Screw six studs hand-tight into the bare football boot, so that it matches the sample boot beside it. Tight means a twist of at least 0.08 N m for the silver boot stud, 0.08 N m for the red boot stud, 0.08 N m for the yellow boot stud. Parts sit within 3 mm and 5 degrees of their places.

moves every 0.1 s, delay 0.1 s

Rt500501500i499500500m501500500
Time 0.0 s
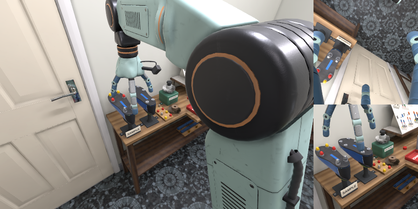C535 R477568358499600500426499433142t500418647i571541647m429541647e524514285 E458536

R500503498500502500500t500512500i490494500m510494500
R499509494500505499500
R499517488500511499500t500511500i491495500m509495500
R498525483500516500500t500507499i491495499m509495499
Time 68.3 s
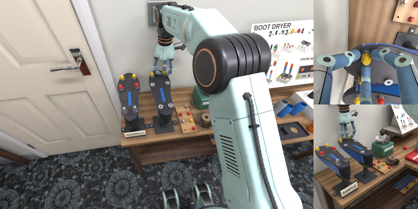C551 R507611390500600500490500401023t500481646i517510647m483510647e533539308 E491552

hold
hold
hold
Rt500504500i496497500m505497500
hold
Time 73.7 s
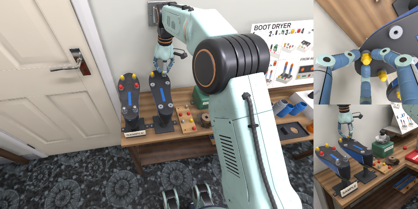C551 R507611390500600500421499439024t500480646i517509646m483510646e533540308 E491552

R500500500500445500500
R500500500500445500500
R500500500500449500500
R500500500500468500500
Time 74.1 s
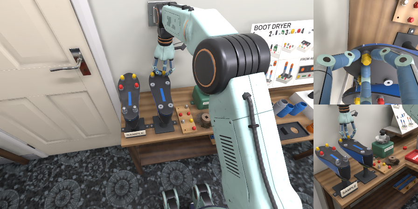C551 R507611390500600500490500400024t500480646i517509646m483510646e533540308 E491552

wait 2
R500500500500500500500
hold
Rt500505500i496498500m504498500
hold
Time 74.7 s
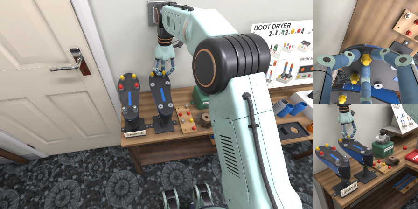C551 R507611390500600500509500400023t500481646i517509646m483510646e533540308 E491552

Ri496498500m504498500
R500500500500501500500t500505500i496498500m504497500
Ri496498500m500499500
R500500500500502500500t500501499i499500499m502499499
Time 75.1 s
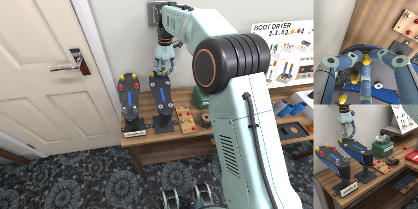C551 R507611390500600500508500400015t500486647i514508647m486508647e533540308 E491552

R500500500500507500500t500504497i494497496m507496496
R500500500500526500500t500508495i489494493m512493493
R500500500500545500500t500507497i490495495m510494495
R500500500501554500500t500507497i490495495m510494495
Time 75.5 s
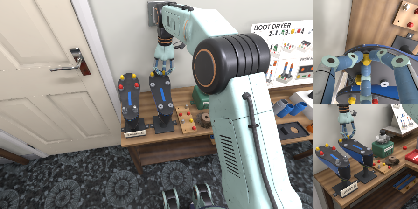C551 R507611390500600500481500402013t500487646i513507646m487508646e533540308 E491552

R500499500501555500500t500508496i489494494m511493494
R500499500500555500500t500509496i487494493m512492493
R500500500500555500500i486494493
R500500500500555500500
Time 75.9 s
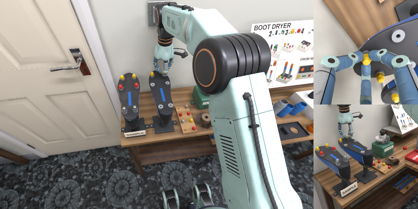C551 R507611390500600500415500447012t500487646i513507646m488508646e533539308 E491552

R499499500500555500500m512492493
R499500500500555500500t500509495
R500500500501555500500
R500499501501556500500
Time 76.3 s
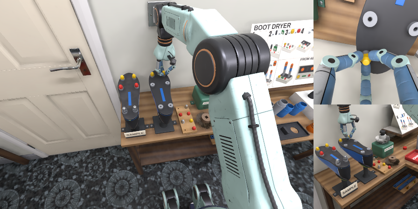C551 R507611390500600500404500526012t500487646i513506646m488507646e533540308 E491552

R500499501500556500500
R500500501500555500500
R500500501501556500500
R500499501501555500500
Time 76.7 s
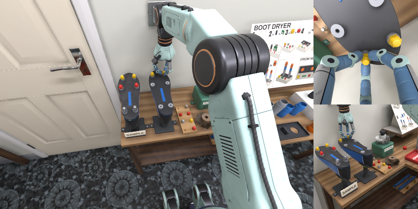C551 R507611390500600500455500589012t500486646i513506646m488507646e533540308 E491552

R500499501501555500500
R500500501501555500500
R500500500501555500500
R501499500500556501500
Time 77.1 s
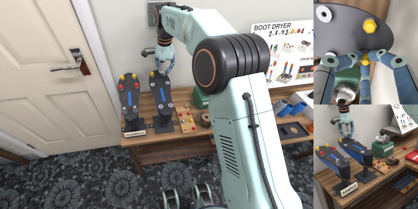C551 R506611390500600500535500594012t500486646i512506646m487506646e532540308 E491552

R501499501500551501500
R500500501500532500500
hold
hold
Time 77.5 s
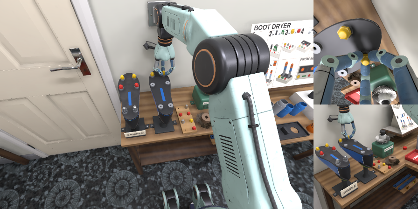C551 R506611390500600500582500558012t500486646i512506646m487506646e533540308 E491552

hold
Rt500505498i494497497m507497497
R501499500500497500500t500499500i500499500m501500500
R501499500500493500500t500498500i502501500m498501500
R500500500500487500500t500496500i503502500m497502500
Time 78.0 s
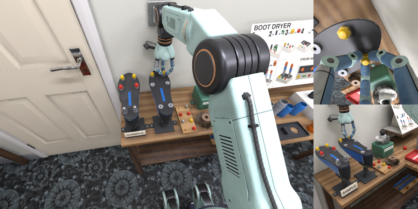C551 R507611390500600500581500559013t500485646i513506646m487507647e533540308 E491552

R500500500500471500500
R500500500500455500500
R500500500500447500500i502501500m499501500
R500500500500446500500t500499500i502501500m499501500
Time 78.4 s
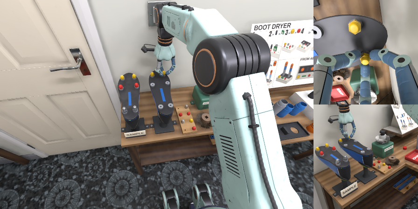C551 R507611390500600500550500587020t500481646i515508646m484508646e533540308 E491552

R500500500500445500500i501501500m499501500
R500500500499445500500
R500500500499445499500
R500501500500446500500
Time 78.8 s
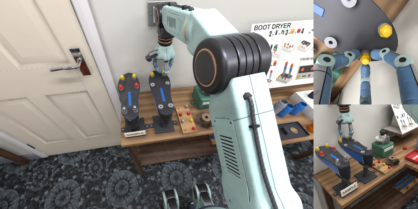C551 R507611390500600500471500596023t500481646i517509646m483509647e533540308 E491552

R500500500500445500500
R500500500500445500500i501501500
R499500500500446500500
R500500500499446500500
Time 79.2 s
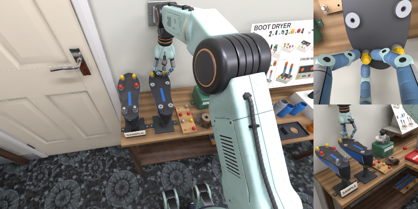C551 R507611390500600500410500544023t500481646i517509646m483509647e533539308 E491552

R500500500499445499500
R500500500500446500500
R500500500500446500500
R500500500500446500500
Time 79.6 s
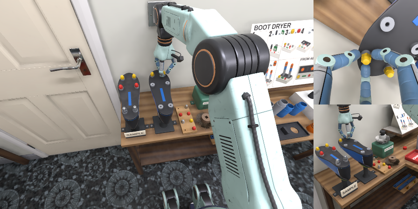C551 R507611390500600500406500465024t500481646i517510646m483509647e533540308 E491552

R500500500500446500500
R500500500500445500500
R500500500500445500500
R500500500500449500500
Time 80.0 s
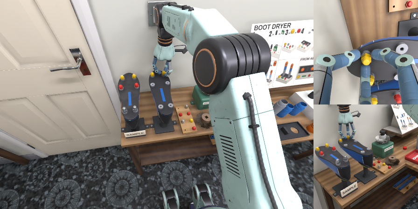C551 R507611390500600500461500408024t500481646i517510646m483509647e533539308 E491552

R500500500500468500500
R500500500500488500500
hold
hold
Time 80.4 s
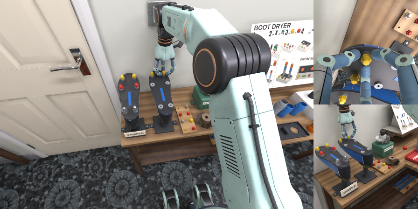C551 R507611390500600500509500400024t500481646i517510646m483509647e533539308 E491552

Rt500504500i497498500m504498500
R500500500500501500500
Rt500504500i497498500m504498500
R500500500500501500500t500504500i496498500m505498500
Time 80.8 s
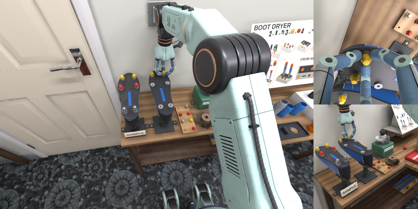C551 R507611390500600500509500400018t500484646i515509646m485508647e533539308 E491552

R500500500500503500500t500504501m501500500
R500500500500507500500t500502500i496498500
R500500500500525500500t500502498i497498498m505497497
R500500500500545500500t500506496i492496495m511493494
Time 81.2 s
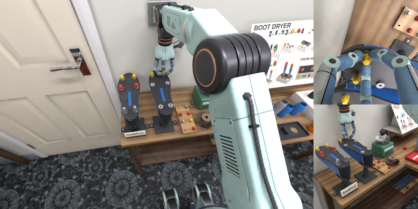C551 R507611390500600500499500400015t500486647i514508647m486508647e533539308 E491552

R500500500500554500500t500508495i490495494m512492493
R500500500500555500500t500509496i489495494m512492493
R500500500500555500500t500509496i487494494m513492493
R500499500500555500500t500510496i487494493
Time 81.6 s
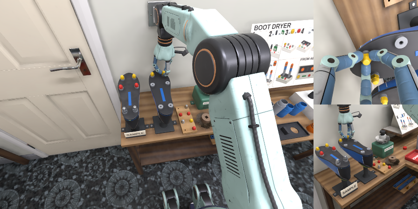C551 R507611390500600500428500431013t500487646i513507646m488507646e533540308 E491552

R500499500500555500500
R500500500500555500500t500510495
R500500500501555500500
R500500500501555500500
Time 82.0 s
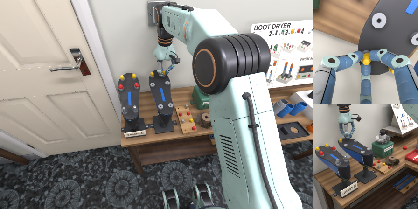C551 R507611390500600500400500506012t500487646i513507646m488507646e533540308 E491552

R499499500500555500500
R499499500500555500500
R500500501500555500500
R500500500500555500500
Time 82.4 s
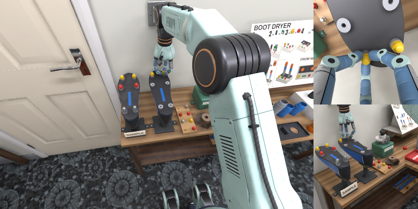C551 R507611390500600500437500578012t500486646i513507646m488507646e532539308 E491552

R500500501501556500500
R500500501501556500500
R500499501501556500500
R500500501501556500500
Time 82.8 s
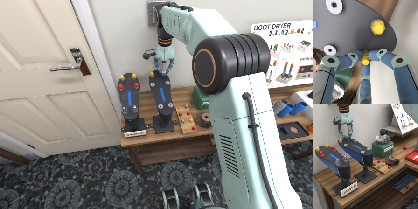C551 R507611390500600500515500599012t500486646i513506646m488507646e532540308 E491552

R500500501501555500500
R500499501501552501500
R500500501500532501500
R500500501500511500500
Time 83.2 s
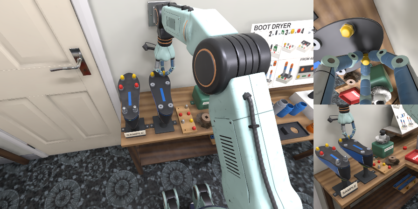C551 R507611390500600500579500561012t500486646i513507646m488506647e533539308 E491552

hold
hold
Rt500508496i491496495m510494494
R500499501500497500500t500503499i497499499m503498499
R500499501500493500500t500499500i501501500m499501500
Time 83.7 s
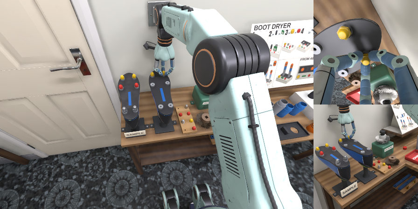C551 R507611390500600500582500557012t500486646i513507646m488506647e533540308 E491552

R500500501500486500500t500497500i503501500m498502500
R501500500500469500500t500496500i504502500m497502500
R501500500500452500500
R500500500500443500500i501501500
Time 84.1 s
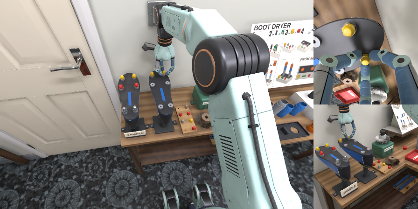C551 R507611390500600500565500576018t500483646i515508646m485508647e533540308 E491552

R500500500499441500500
R500500500499442500500m499501500
R500500500500442500500i501500500
R500500500500443500500t500499500
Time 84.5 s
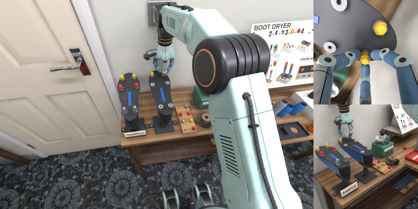C551 R507611390500600500485500599022t500481647i516509646m483509647e533540308 E491552

R500500500500443500500i501501501
R500500500499442500500
R500500500499442499500
R500500500500443500500
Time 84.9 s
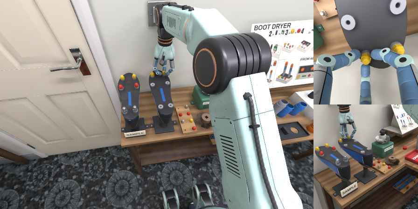C551 R507611390500600500415500553024t500481647i517510647m483509647e533539308 E491552

R500500500500443500500
R500500500500443500500
R499500500500446500500
R500500500500466500500
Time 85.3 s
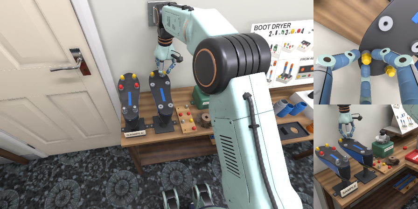C551 R507611390500600500405500469024t500481647i517510647m483509647e533539308 E491552

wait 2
R500500500500500500500
hold
Rt500505500i495497500m506497500
hold
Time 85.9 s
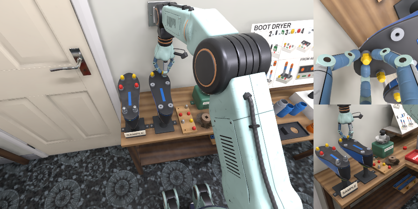C551 R507611390500600500418500442024t500481647i517510647m483509647e533539307 E491552

Rt500505500i495497500m506497499
R500500500500501500500t500505500i495497499m506497499
Rt500501499i497498498m504498498
R500500500500502500500t500505498i492496496m509495496
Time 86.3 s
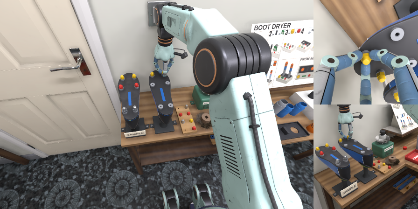C551 R507611390500600500418500443015t500485647i514508648m487507648e533539308 E491552

R500501500500508500500t500509495i487493493m513492492
R500500500500528500500t500511494i485492491m516491490
R500500500500547500500m515491491
R500500500500556500500t500510495
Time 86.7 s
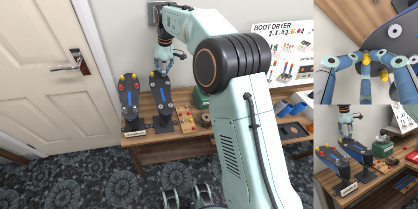C551 R507611390500600500408500460012t500486646i513507647m488507647e533539308 E491552

R500500500500560500500
R500500500500559500500i486493492
R500500500500558500500
R500500500500559500500
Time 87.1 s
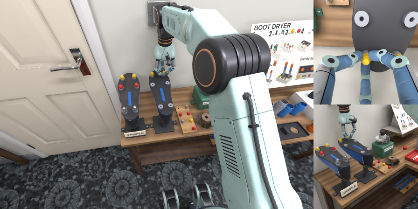C551 R507611390500600500410500544012t500486646i513507646m488506647e533540308 E491552

R500500500501560500500
R500500500501559500500
R500499500500559500500
R500500501500560500500
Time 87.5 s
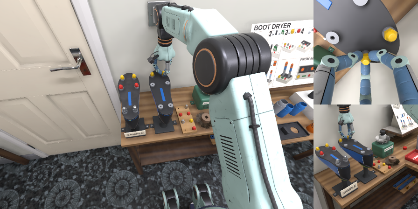C551 R507611390500600500476500597012t500486646i513507646m488506647e533539307 E491552

R500500501501559500500
R500500500501559500500
R500500500501554500500
R500499501500534500500
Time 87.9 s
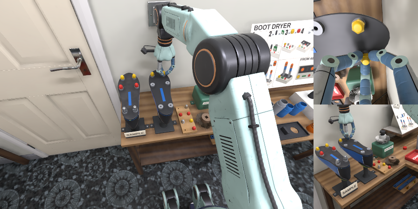C551 R507611390500600500561500580012t500486646i512507646m488506647e533540308 E491552

R500499501500512500500
hold
hold
Rt500508496i490495495m512495494
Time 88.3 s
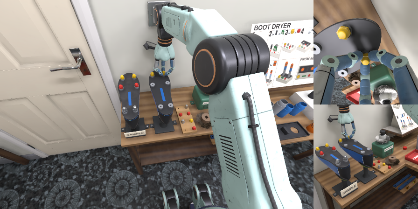C551 R507611390500600500582500557012t500486646i512507646m488506647e533540308 E491552

R500500501500497500500t500503499i497498499m504498499
R500500501500493500500t500499500i501501500m499500500
R500500500500486500500t500497500i503502500m497502500
R500500500500469500500t500496499i504502499m497503499
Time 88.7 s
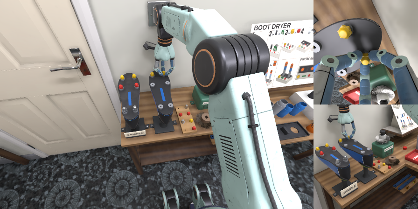C551 R507611390500600500578500563015t500484647i513508647m486506648e532540308 E491552

R500500500500452500500
R500500500500444500500t500498500i502501500m497502500
R500500500499441500500
R500500500499441500500i501501501m499501500
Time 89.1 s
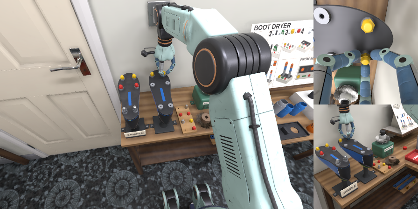C551 R507611390500600500518500598022t500481646i516509646m483509647e533539307 E491552

R500500500499442500500
R500500500500443500500
R500500500500442500500
R500500500499442500500
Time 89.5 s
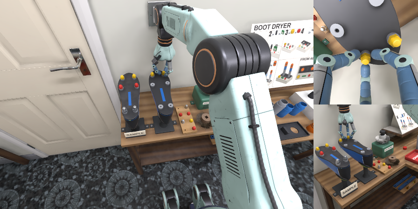C551 R507611390500600500436500577023t500481646i517510647m483509647e533539308 E491552

R500500500499443500500
R500500500500443500500
R500500500500442500500
R500500500500442500500
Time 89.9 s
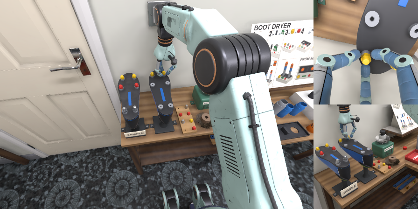C551 R507611390500600500400500501023t500481646i517510647m483509647e533539308 E491552

R500500500500447500500
R500500500500466500500
R500500500500488499500
hold
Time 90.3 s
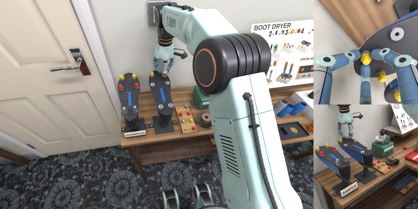C551 R507611390500600500418500443023t500481646i517510647m483509647e533539308 E491552

hold
Rt500504500i495497500m505498500
hold
R500500500500501500500t500505500m505498500
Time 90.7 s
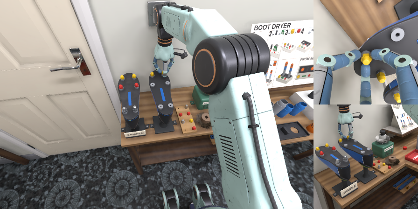C551 R507611390500600500418500442020t500482646i515509647m484509647e532540308 E491552

Rt500505500i495497499m505497499
R500500500500502500500i499500499m501499499
R500500500500508500500t500502499i495497498m505497498
R500500500500528500500t500506497i490494495m510494495
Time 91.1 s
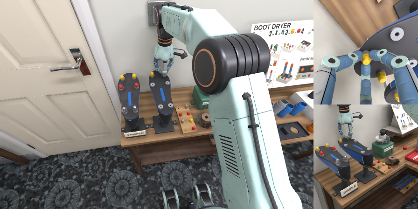C551 R507611390500600500416500445015t500486647i514508647m487508647e532540308 E491552

R500500500500548501500t500509494i485491491m515491491
R500500500501557500500t500510494i484492491
R500500500501558500500
R500499500500559500500i485493492m513492492
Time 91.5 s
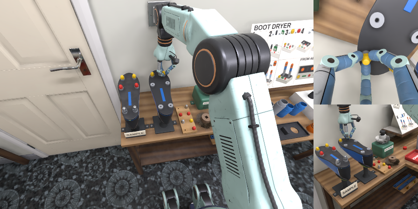C551 R507611390500600500401500512012t500486646i513506647m488507646e533540308 E491552

R500499500500559500500
R500500500501560500500
R500499500501559500500
R500499500500558500500
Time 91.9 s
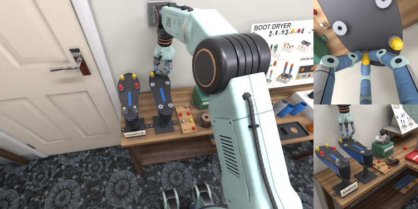C551 R507611390500600500446500584012t500486646i513506647m488507646e533539308 E491552

R500499501500559500500
R500499500501560500500
R500499500501559500500
R500499500501559500500
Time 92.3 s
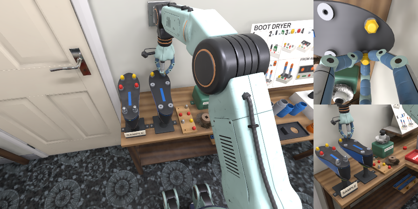C551 R507611390500600500531500595012t500486646i512506646m488506646e533540308 E491552

R500499500501555500500
R500499500500534500500
R500499501500512500500
hold
